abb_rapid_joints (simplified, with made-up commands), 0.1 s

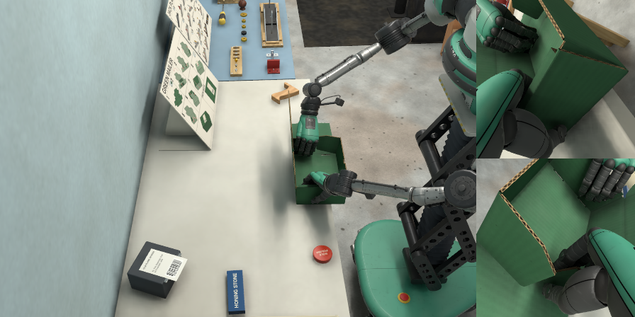R joints 32 29 -53 66 83 -52 -84, 461 -113 818, 15 1 -99, 1 100 2, 0, tips 16 38 124, 21 50 125, 4 51 124, -12 49 122, -27 49 109. L joints 28 37 -59 79 81 -34 -87, 463 112 827, 43 -2 -90, 3 100 -1, 4, tips 14 -39 122, 21 -57 124, 4 -58 124, -12 -59 120, -28 -59 109. Torso joints 423. Base. Camera 661 1236 2085, 2 -72 -69, -100 0 -4
T_ROB_R: MoveAbsJ [32.2,29.2,-52.8,65.8,83.4,-52.1,-83.7], v10, fine, tool0;
T_ROB_R: g_MoveTo 0.0;
T_ROB_R: Set_thumb [15.7,37.7,124.2];
T_ROB_R: Set_index [21.3,50.3,125.1];
T_ROB_R: Set_middle [4.0,51.0,123.8];
T_ROB_R: Set_ring [-12.2,49.4,121.7];
T_ROB_R: Set_little [-27.3,48.9,109.4];
T_ROB_L: MoveAbsJ [28.5,37.5,-58.7,79.0,80.9,-33.8,-86.8], v10, fine, tool0;
T_ROB_L: g_MoveTo 3.9;
T_ROB_L: Set_thumb [14.0,-38.6,121.8];
T_ROB_L: Set_index [20.5,-57.3,123.7];
T_ROB_L: Set_middle [3.8,-57.6,123.9];
T_ROB_L: Set_ring [-11.8,-59.1,120.1];
T_ROB_L: Set_little [-27.9,-58.7,109.5];
Set_torso [423.4];
Set_base [0.0,0.0,0.0];

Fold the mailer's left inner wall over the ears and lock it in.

T_ROB_R: MoveAbsJ [31.8,28.2,-53.1,62.9,83.4,-51.7,-85.9], v150, fine, tool0;
T_ROB_R: Set_thumb [16.5,56.6,117.0];
T_ROB_R: Set_index [20.1,39.8,120.5];
T_ROB_R: Set_middle [4.1,49.4,123.0];
T_ROB_R: Set_ring [-12.1,47.3,120.2];
T_ROB_R: Set_little [-26.2,48.3,109.1];
T_ROB_L: MoveAbsJ [25.1,39.4,-58.4,83.1,76.5,-26.0,-88.0], v200, fine, tool0;
T_ROB_L: g_MoveTo 2.9;
T_ROB_L: Set_thumb [14.0,-38.6,120.8];
T_ROB_L: Set_index [19.5,-57.3,123.7];
T_ROB_L: Set_middle [3.9,-58.6,123.9];
T_ROB_L: Set_ring [-12.3,-59.6,120.1];
T_ROB_L: Set_little [-27.9,-60.2,109.5];
Set_base [0.0,-0.1,0.0];
